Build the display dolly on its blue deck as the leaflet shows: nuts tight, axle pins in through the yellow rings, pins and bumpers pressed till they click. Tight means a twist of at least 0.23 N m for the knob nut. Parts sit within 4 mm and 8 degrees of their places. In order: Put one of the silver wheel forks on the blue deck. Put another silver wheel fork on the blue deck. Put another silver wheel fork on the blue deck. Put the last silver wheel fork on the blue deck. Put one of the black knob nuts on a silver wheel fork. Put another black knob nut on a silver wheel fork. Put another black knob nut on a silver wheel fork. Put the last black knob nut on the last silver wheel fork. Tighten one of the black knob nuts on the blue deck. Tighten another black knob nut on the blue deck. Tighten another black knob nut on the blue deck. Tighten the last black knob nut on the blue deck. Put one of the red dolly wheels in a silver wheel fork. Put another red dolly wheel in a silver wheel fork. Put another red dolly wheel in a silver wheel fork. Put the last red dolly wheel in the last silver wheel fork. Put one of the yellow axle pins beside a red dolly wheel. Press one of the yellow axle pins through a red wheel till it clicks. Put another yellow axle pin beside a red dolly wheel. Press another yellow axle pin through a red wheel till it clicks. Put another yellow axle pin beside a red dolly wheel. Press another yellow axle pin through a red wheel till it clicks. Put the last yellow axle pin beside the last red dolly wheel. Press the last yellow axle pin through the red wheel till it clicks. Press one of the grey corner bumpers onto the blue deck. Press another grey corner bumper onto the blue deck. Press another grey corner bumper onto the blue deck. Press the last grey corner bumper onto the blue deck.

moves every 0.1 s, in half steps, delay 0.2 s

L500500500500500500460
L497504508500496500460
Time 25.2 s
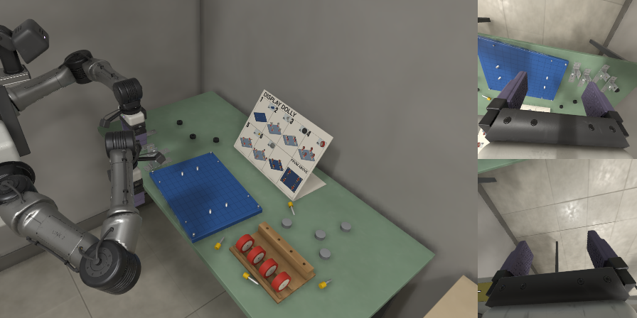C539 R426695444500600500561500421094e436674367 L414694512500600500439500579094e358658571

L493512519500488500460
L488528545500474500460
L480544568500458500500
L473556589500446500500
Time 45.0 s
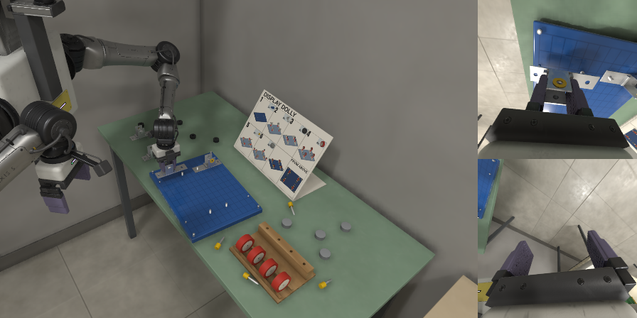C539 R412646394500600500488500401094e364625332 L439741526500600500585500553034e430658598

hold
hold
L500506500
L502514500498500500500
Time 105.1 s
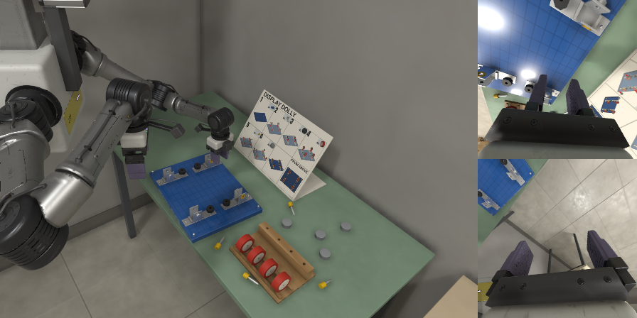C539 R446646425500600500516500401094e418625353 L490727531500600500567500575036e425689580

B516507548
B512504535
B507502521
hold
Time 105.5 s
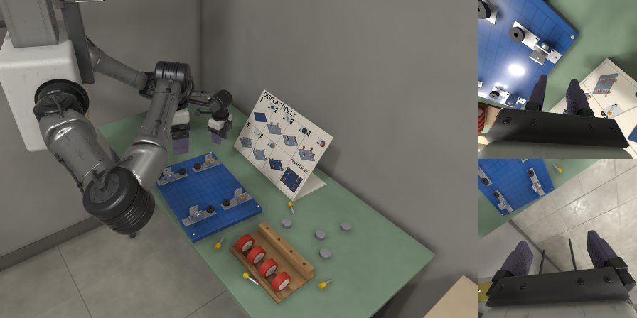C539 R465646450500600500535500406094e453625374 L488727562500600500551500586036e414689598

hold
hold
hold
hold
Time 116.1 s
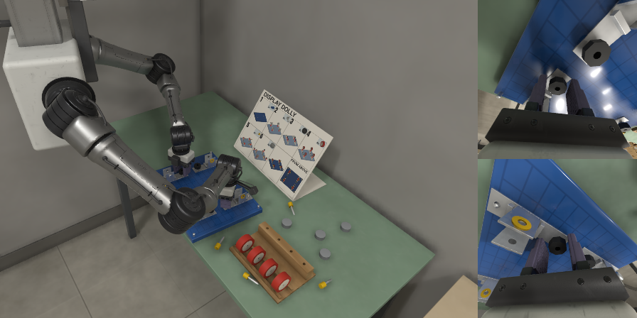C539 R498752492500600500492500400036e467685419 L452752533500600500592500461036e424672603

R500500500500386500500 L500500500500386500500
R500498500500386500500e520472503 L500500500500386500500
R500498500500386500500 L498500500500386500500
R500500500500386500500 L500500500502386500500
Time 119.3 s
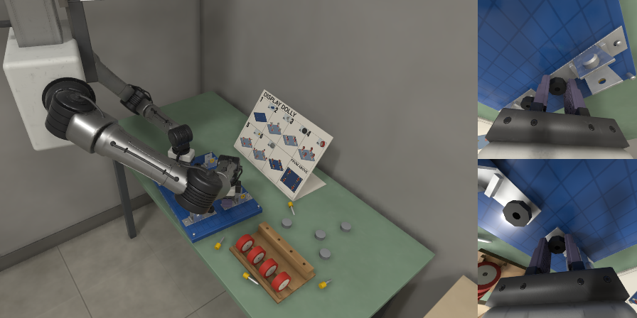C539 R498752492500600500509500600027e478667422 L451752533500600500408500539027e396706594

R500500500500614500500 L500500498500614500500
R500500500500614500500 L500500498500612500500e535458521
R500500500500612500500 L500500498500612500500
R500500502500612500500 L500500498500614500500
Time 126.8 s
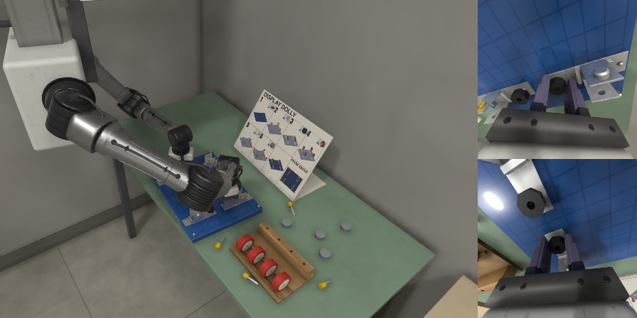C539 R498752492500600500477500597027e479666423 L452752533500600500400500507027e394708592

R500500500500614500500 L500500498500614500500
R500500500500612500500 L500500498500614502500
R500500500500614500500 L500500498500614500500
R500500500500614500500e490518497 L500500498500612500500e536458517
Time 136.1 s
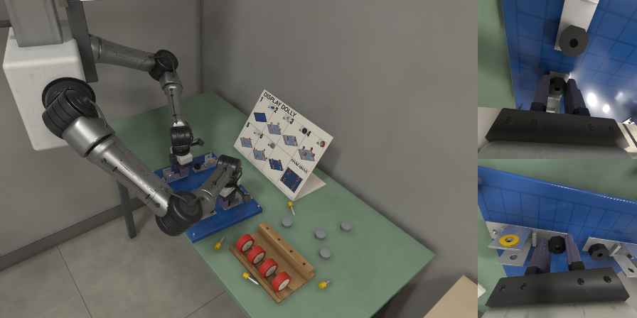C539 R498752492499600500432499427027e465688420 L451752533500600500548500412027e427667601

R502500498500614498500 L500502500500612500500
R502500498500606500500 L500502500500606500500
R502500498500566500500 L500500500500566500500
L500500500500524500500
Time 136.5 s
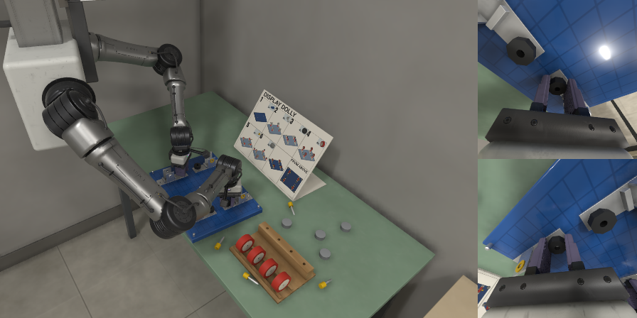C539 R498753492499600500400499503027e461693421 L451752533500600500467500405027e432660598

hold
hold
R500498498500500500510 L500500500500500500510
R500498498500500500509 L500500500500500500509
hold
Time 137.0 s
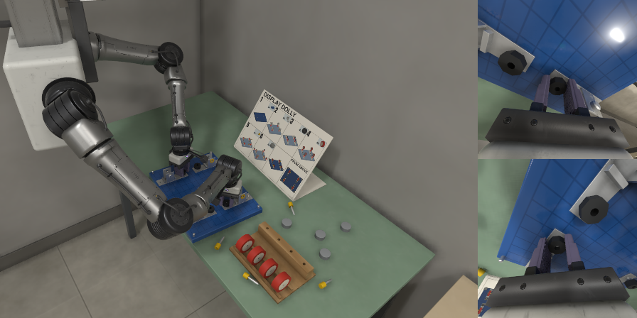C539 R498753492499600501402499522027e458696421 L451752533500600500449500414027e434657596

hold
R500500500500492500500 L500500498500490500500
R500502502500452500500 L500500500500452500500e493510507
R500502502500410500500 L500500500500410500500
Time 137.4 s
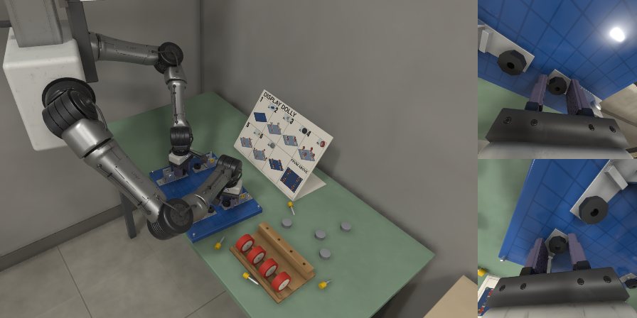C539 R498752492500600500402499522036e458696421 L451753533500600500449500414036e434657596

R500500500500390500500e525468493 L502500500500390500500
R500500500500386500500 L500500500500388500500
R500500500500386500500 L500500498500386500500
R500500500500388500500 L500502500500386500500
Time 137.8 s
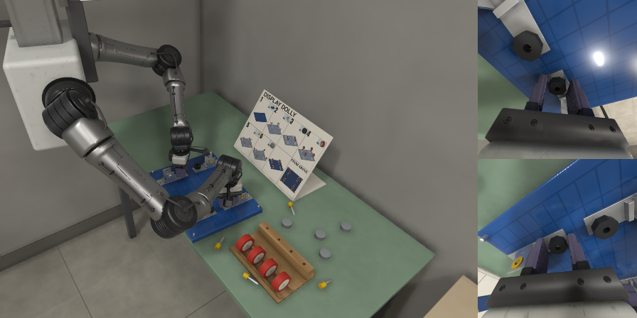C539 R498752492500600500405500468036e462692420 L451753534500600500502500400036e431662599

R498500500500386500500e523472497 L500500500500386500500e478534511
R500500500500386500500 L500500500500388500500
R502498500500388502500 L500500498500388500500
R500500500500388502500 L498502500500386500500
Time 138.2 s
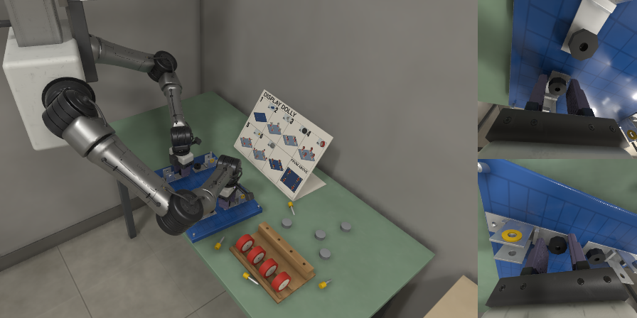C539 R498753492500600500462500408036e466686420 L451753533499600500576500435036e426670602

R498500500500386500500 L500500502500386500500
R500500500500386500500e518474501 L500500500500388500500e473536502
R500500500500388500500 L500500500502388500500
R502500498500388500500 L500500500500386500500
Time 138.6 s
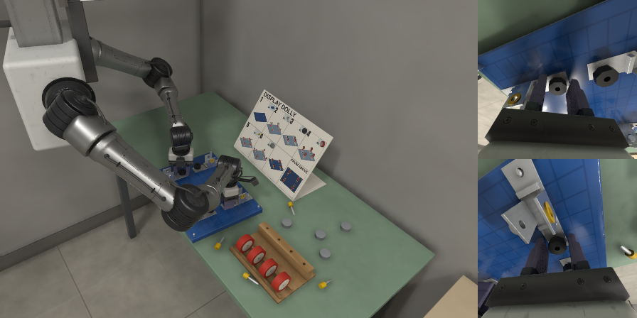C539 R498752492500600500544500410036e470681420 L451752533500600499599500514036e419678603

R500500500500386500500 L500502500500386500500
R500500500500386500500 L498502500500388500500e471536492
R500500500500386500500 L500500498500388500500
R500500500500388500500e515476506 L502500500500388500500
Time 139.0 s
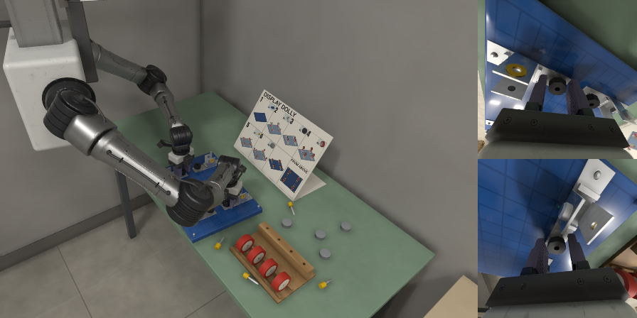C539 R498752492500600500596500473036e473677420 L451753533500600500555500584036e413687603

R500500500500388500500 L500502500500386500500
R500498500500386500500 L498500500500386500500
R500500500500386500500 L498500500500386500500e468538481
R500500500500386500500 L500500500500386500500
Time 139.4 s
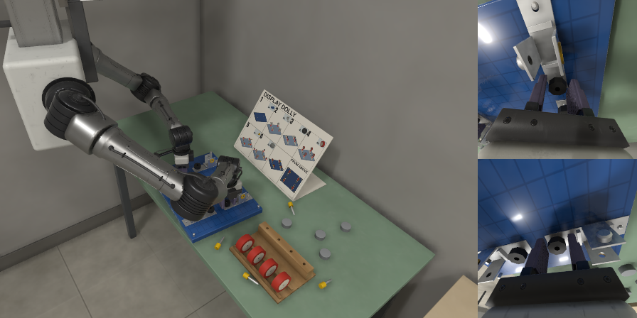C539 R498752492500600500584499554036e476672421 L452753533500600500474500597036e406695600

R500500500500388500500 L502500500502388500500
R500500500500388500500e513476510 L500500498500388500500e464536469
R500500500500386500500 L500502498500386500500
R502498500500394500500 L500500502502396500500
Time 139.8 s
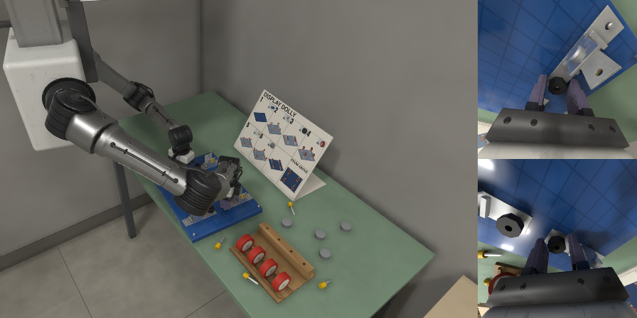C539 R498752492500600501516499599036e478668422 L452752534500600500411500545036e398704596

R500500500500434500500 L498500500502434500500
R498500500500476500500 L498500498500476498500
hold
hold
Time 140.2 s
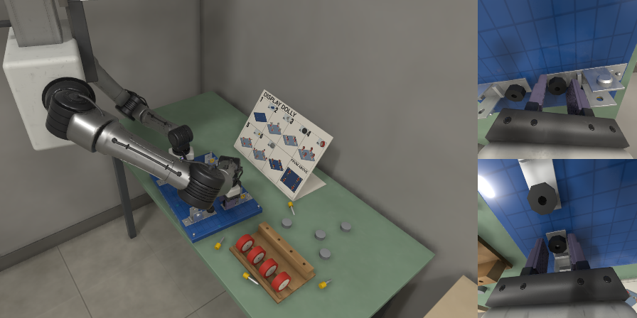C539 R499752492500600500448500585036e480664424 L451752533499600500403500476036e392711589

R500500500500500500464 L502500500500502500464
hold
L500500500500500500500
hold
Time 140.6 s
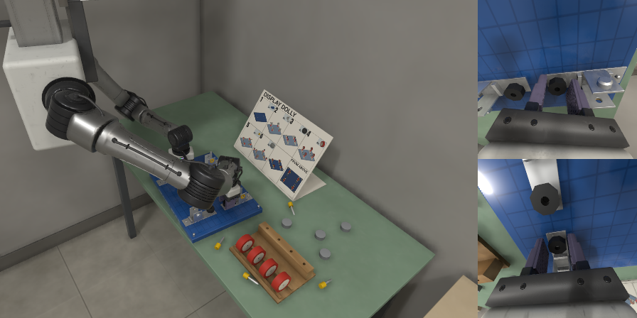C539 R498752492500600500446500584036e480664424 L452753533500600500403500475036e391711589

hold
hold
R500500500500508500500 L500500500500506500500
R500500500500546500500 L500500500500542500500e517484521
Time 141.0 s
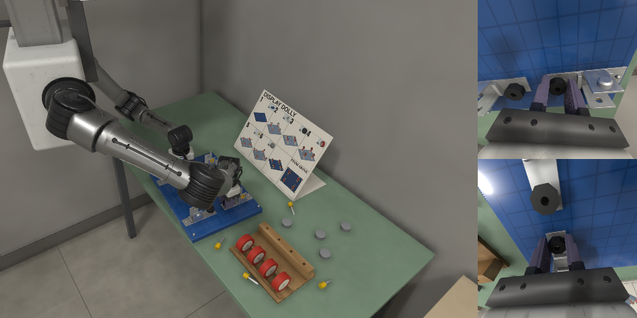C539 R498752492500600500446500584027e480664424 L451753533500600500403500475027e391711589

R500500500500586500500 L500500500500580500500
R500500500500604500500 L500500500500596500500
R500500500500606500500e493514495 L500500500500600500500e534464531
R500500500500608500500 L500500500500600500500
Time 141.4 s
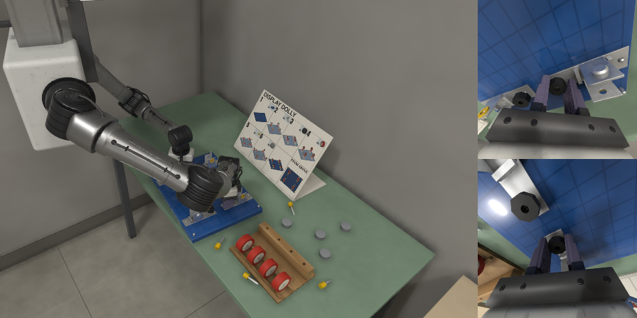C539 R498752492500600500486500599027e479666423 L451753533500600500401500514027e394708592

R500500500500608500500 L500500500500600500500
R500500500500608500500 L500500500500600500500e533462521
R500500500500608500500 L500500500500600500500
R500500500500608500500 L500500500500600500500
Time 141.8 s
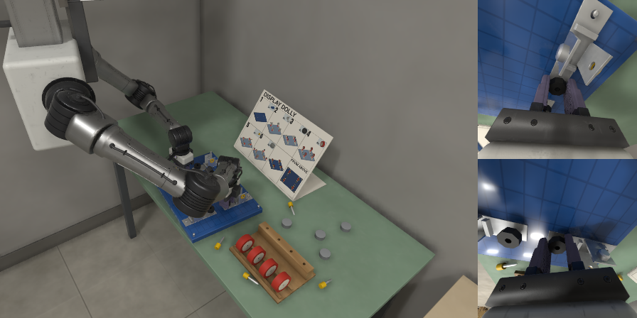C539 R498752492500600500561500579027e477670422 L451753533500600500437500577027e401701598

R500500500500610500500e492516497 L500500500500600500500
R502500500500610500500 L500500500500600500500
R502500500500608500500 L500500500500600500500e533460511
R502500500500608500500 L500500498500600500500
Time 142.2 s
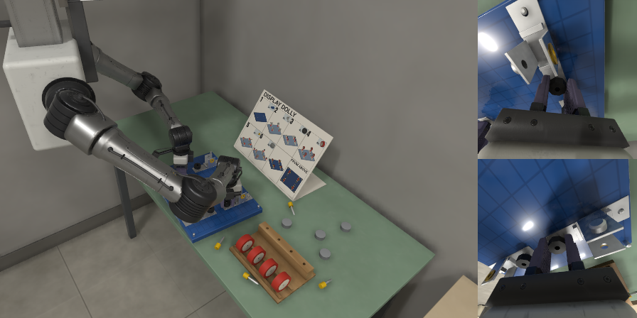C539 R498753492500600500600500500027e474675420 L451753533500600500515500599027e409691602

R502500500500608500500 L500500498500600500500
R502500500500608500500 L500500498500600500500
R502500500500608500500e488518498 L500500498500600500500
R502500500500608500500 L500500498500600500500
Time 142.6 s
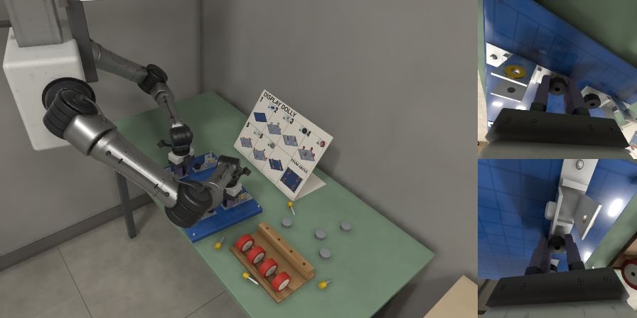C539 R498753492500600499576499435027e472678420 L451753533500600500572500569027e414685603

R502500500500608500500 L500500498500600500500e529462498
R502500500500608500500 L500500498500600500500
R502500500500608500500 L500500498500600500500
R502500500500608500500e484520500 L500500498500600500500
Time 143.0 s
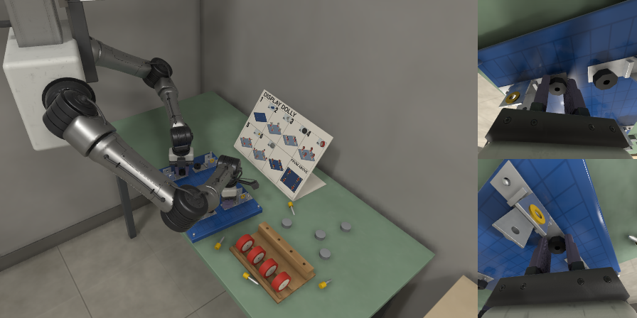C539 R498753492500600499506499400027e469683419 L451753534500600500600500501027e420677603

R502500500500602500500 L500500498500594500500
R502500500500566500500 L500500498500560500500
L500500500500524500500
hold
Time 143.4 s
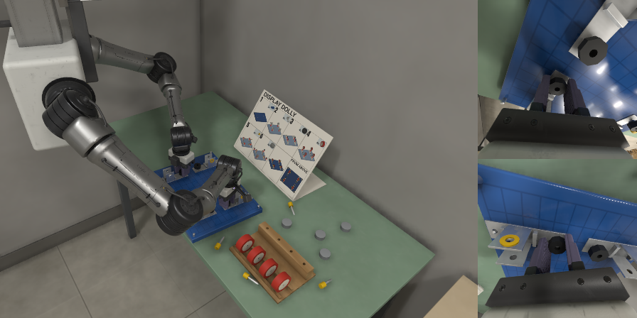C539 R498753492499600500437499422027e465687420 L452753533500600500579500438027e425671602

L500500500
R500500500500504498510 L500500500500504500510
R500500500500502498509 L500500500500504500509
R500500500500502500500
hold
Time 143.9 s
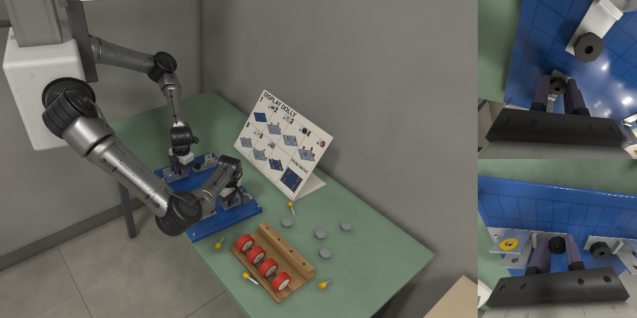C539 R498753492500600500434500425027e465688420 L451753533500600500576500435028e426670602

R500498500 L500498500500500500500
R500484500 L500484500
R500466500500494500504 L502466500500494500504
R496452497500468500500 L508452503500468500500e502476514
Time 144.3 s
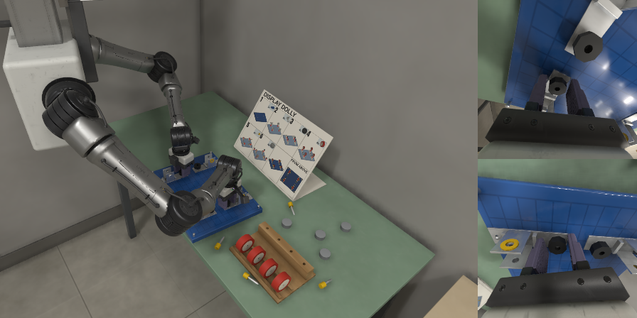C539 R498752492499600500433500426036e465688420 L451753533500600500575500434036e426670602

R493446495500440500500 L509446505500440500500e497480520
R489460492500418500500 L511460508500420500500
R485476492500406500500 L513476510500406500500
R483488492500400500500e514470486 L513488510500400500500
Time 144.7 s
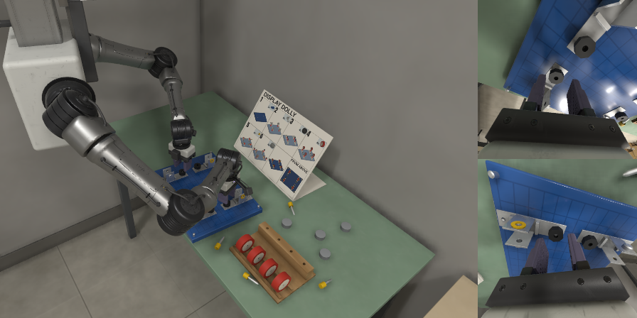C539 R498743491500600500452500412039e467683417 L452743534500600500588500453040e426666604

R485492492500400502500e514470488 L515494510500400500500
R487494490500400502500e510474489 L517496508500400500500
R487494490500400500500e508476489 L515496508500400500500
R487496492500400500500 L513496510500400500500
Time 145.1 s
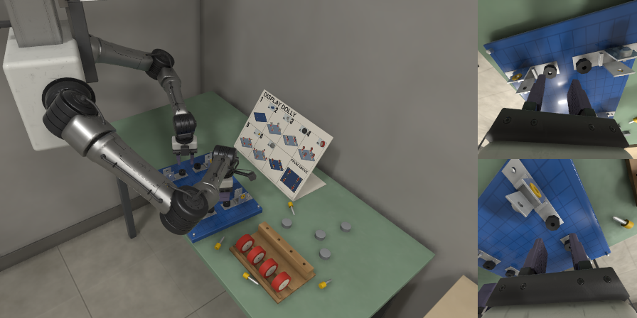C539 R494739490500600500522500403040e470677413 L455740536500600500597500523040e422670607

R485496492500400500500 L515494510500400500500
R485494492500400500500 L515494510500400500500e486522500
R485494490500398500500 L515496508500400500500e488520498
R487494490500400500500 L515496508500400500500
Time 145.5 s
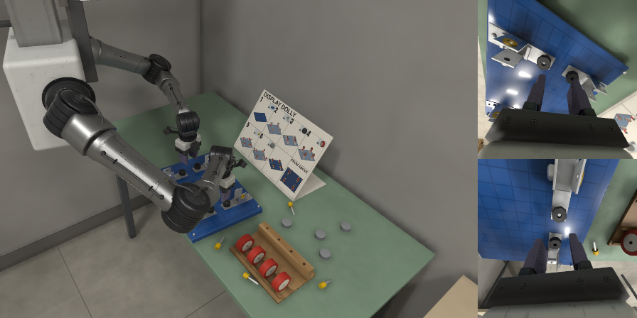C539 R491738488500600500583500444040e471672411 L459738538500600500555500583040e418676607

R487494490500400500500 L515494508500400500500
R485494492500400500500 L515494510500400500500
R485494492500398500500e509474495 L515496510500400500500
R487496492498400500500 L515498510500400500500
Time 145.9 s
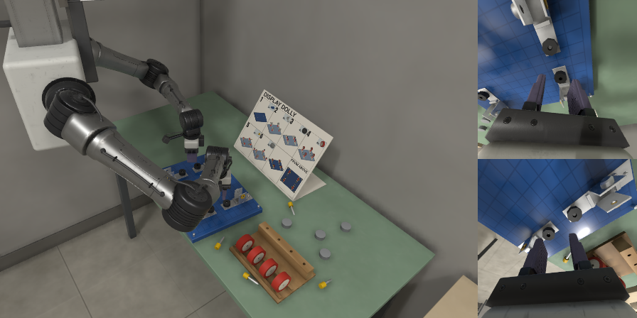C539 R488737486501600500599499515040e472668409 L462737540500600500484500599040e415681606

R487500490498400500500 L515500508500400500500e488524488
R487514492500406502500 L513514508502406500500e488526486
R489528492500418502500 L511528508502418500500e486528484
R493534495500446500500 L507534505500446498500
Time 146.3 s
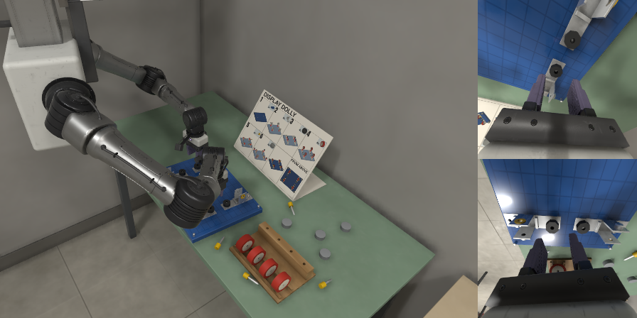C539 R485736484501600500562500579040e474663407 L465737542500600499421500561040e412687604

R496532499500474500500 L504532503500474498500
R498522502500490500500 L500522500500492500500
hold
hold
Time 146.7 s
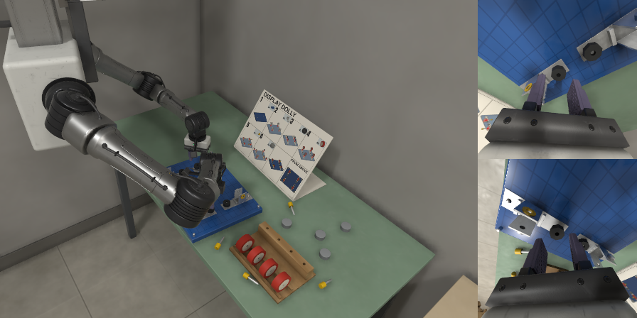C539 R484743483500600500524500597040e474664408 L467743543500600500403500523040e409692601

hold
R500510498 L498510500
R500520498 L496520497
R500528500 L495528495
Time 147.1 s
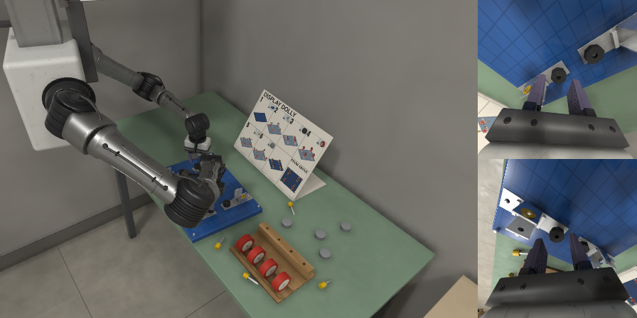C539 R484744483500600500522500597040e474665409 L467744543500600500403500522040e409692601

R500528500 L498528498
R500524500 L500522500
R500516500502500500460 L500516502500500500460
R500508500
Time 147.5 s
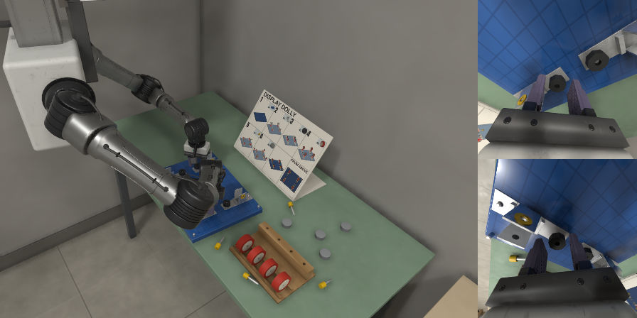C539 R484750483500600500522500597040e474667410 L466750542500600500403500522040e408694599

L500502500
hold
hold
hold
